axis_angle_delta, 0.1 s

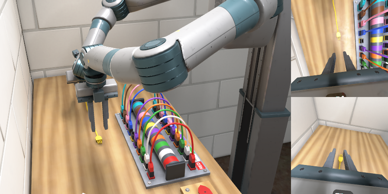R 672 -229 94, 17 -79 -59, -98 -21 0, 32. L 569 203 122, 1 -5 -100, -98 -22 0, 32. Base. Camera 501 1122 710, -9 -88 -46, -99 10 -1

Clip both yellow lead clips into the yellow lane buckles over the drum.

right position: -1.3 -1.3 -3.0; rotation: -0.87 -0.20 -0.45 2.9
left position: -1.0 -0.8 -1.2; rotation: 0.56 0.10 -0.82 6.3
base: 0.0 0.0 0.0
